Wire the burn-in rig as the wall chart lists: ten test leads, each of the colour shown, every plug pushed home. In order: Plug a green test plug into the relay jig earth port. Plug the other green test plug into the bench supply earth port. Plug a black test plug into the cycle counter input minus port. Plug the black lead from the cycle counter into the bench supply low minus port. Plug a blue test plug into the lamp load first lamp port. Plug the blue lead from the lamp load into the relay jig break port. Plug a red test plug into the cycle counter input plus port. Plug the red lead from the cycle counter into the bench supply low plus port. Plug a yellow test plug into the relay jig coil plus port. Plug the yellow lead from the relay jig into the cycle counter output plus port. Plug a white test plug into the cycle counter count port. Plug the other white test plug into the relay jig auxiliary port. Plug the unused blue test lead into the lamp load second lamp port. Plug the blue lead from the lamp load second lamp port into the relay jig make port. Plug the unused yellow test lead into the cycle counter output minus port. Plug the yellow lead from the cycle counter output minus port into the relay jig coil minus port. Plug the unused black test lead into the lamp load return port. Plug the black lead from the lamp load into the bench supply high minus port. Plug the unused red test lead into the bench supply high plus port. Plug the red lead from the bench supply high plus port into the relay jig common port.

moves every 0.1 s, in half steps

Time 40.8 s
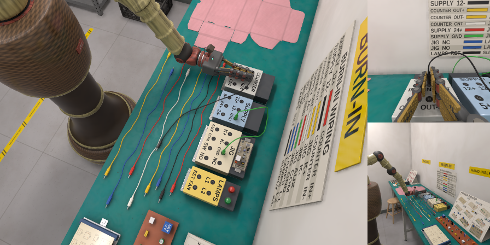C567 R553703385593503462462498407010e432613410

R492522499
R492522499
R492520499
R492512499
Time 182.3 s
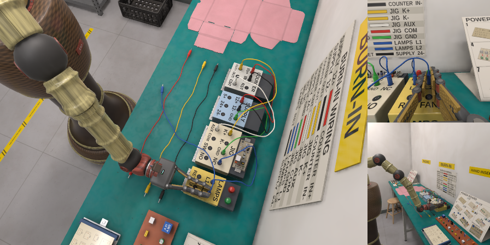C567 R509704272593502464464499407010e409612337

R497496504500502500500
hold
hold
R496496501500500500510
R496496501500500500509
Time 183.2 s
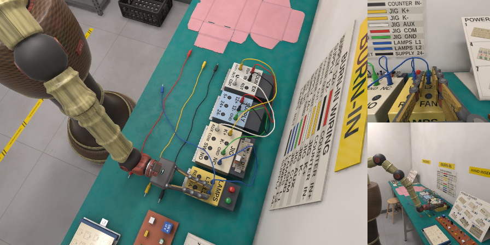C567 R508704272593502463463499407019e409612338

R499494504
hold
hold
hold
R491494505
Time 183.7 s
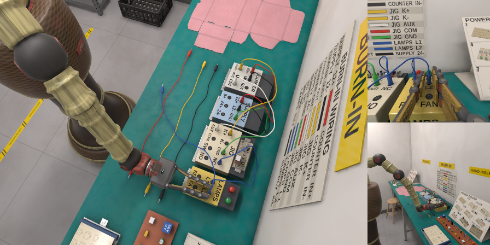C567 R509704273593502463463499407019e409612338

R483490508
R468478514
R455464520498498502500
R448450529491498507500
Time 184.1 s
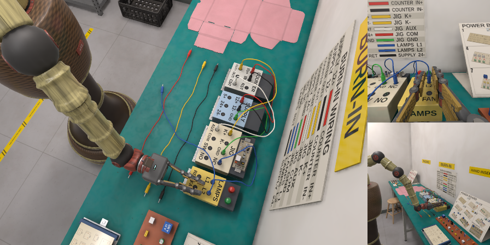C567 R501699276593503463463497407019e407605337

R446444539482498514500
R455450549466496526500
R464460556451492538500
R476472563439488547500
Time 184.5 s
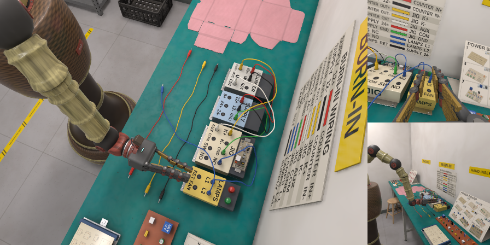C567 R492690286592514463470464412019e403586340

R479482568432484554500
R481486570430478555500
R480486572430472555500
R480488572432466554500
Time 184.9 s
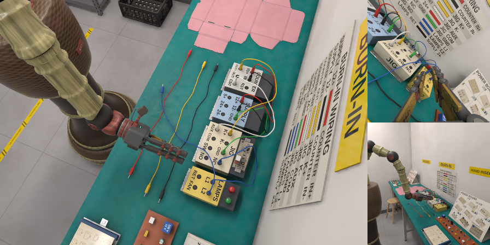C567 R488688301588532466507420441019e403569348

R480490574435460552500
R478496576437452548500
R477500580440442545500
R477502582442436539500
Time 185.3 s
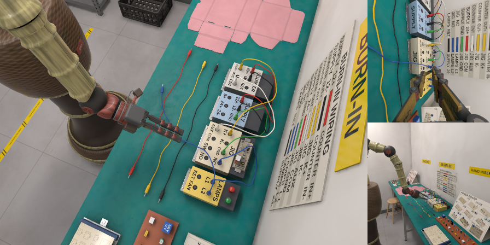C567 R483688317585549479549413492019e400557355

R477504582445430535500
R477506582445428531500
R477504580446426527500
R475506579446426525500
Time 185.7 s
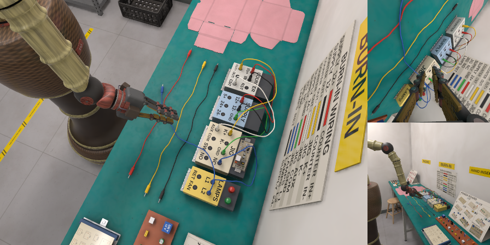C567 R479689334578563498554434552019e398549360

R476506577444428525500
R478508576444428527500
R478508574446426527500
R478508572450424526500
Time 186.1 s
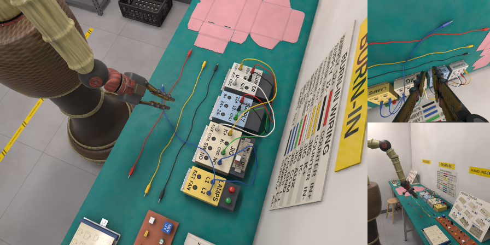C567 R474692350563578507523472593019e398543368

R477508570452422526500
R479508566454418524500
R480512560459416523500
R483518550463416523500
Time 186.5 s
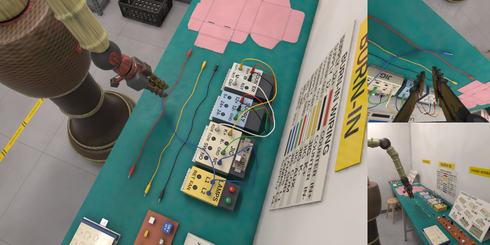C567 R470695363542590511467504594019e402538376

R486522543465416524500
R489522535467416522500
R488524531471418522500
R488522529477426521500
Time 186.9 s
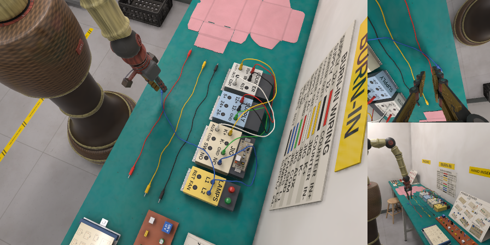C567 R468700370520598508419512557019e417535379

R491520525484436518500
R491520523488440517500
R489522521492444517500
R489524519494450515500
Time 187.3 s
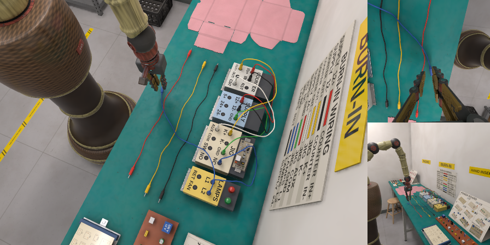C567 R466705375504600505401504517019e433536381

R492518513495466509500
R495512507497482506500
hold
hold
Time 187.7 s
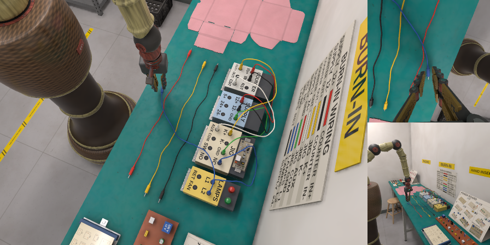C567 R465708376500600503400500505019e437539382

hold
hold
hold
hold
R500510500
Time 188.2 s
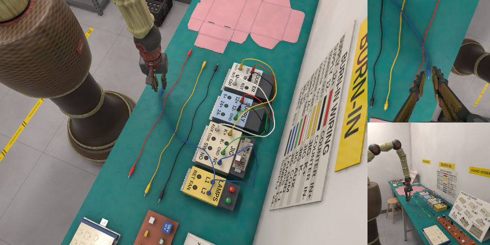C567 R466708376500600503400500505019e437539382

R500522500
R498536500500498498500
R498542498
R498536498
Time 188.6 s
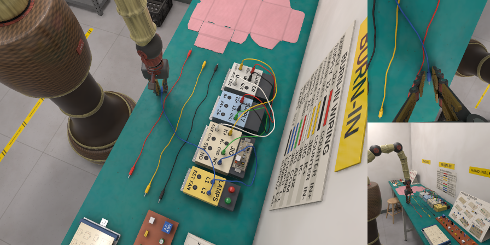C567 R466716376500600503400500504019e439546381

R498524500
R498512500
R498506502
hold
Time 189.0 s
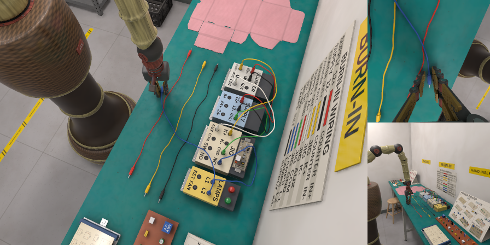C567 R466719376501600503400501504019e441549381

R498504502500500500481
Re517506492
Re515506492
Re513510492
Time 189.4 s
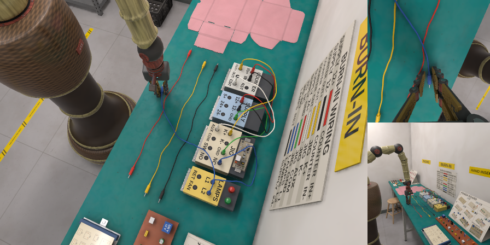C567 R466719376500600503400500504019e441549381

Re511508491
Re511508491
hold
hold
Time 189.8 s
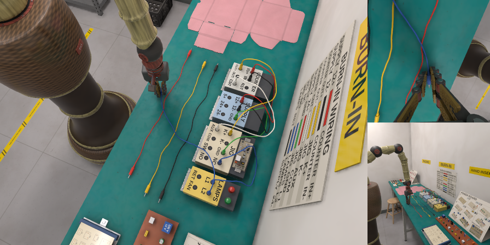C567 R465719376500600503400500504010e441549381

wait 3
Re511508493
Re511508493
Re511508493
Re511508493
R502502500
hold
R502500500
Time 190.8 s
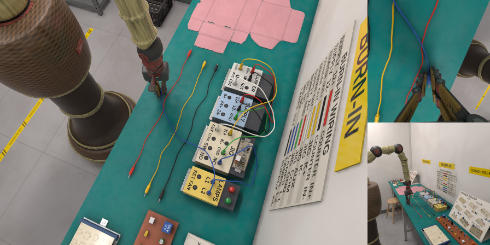C567 R466719376500600503400500504010e441549381

R502488500
R504472499500498498500
R503442492497496496500
R508418485491494493500
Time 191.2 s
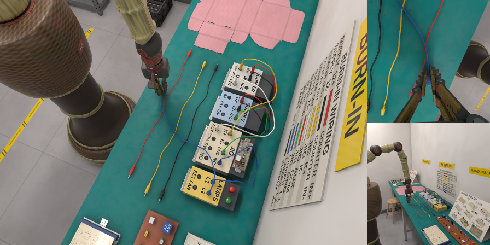C567 R467711375503600501400503502010e439544381

R515406478487492490500
R520408474485492490500
R526410471481490487500
R528410469479488487500
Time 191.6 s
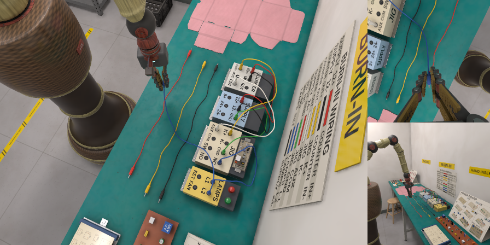C567 R472692369512599490401512494010e429528385

R530406468478488487500
R531398464476488487500
R533394460474488486500
R538390459472488484500
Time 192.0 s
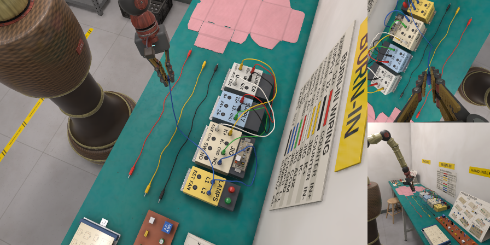C567 R479670361524594474404520482010e413517392

R542390455472486484500
R549394452472486486500
R555398447473488488500
R562402446473488488500
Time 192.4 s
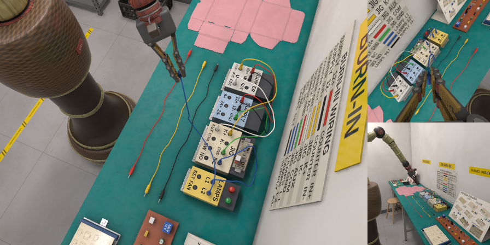C567 R490648350536584459408524469010e400511396

R566404442474488486500
R566406442474490486500
R564406442471490488500
R566404444471490488500
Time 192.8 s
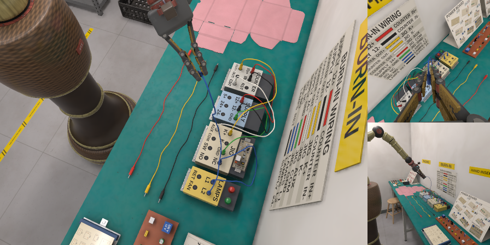C567 R505628338546571447413524457010e397510396

R566408444471490488500
R572420445471488488500
R580436446471488488500
R592458447472488486500
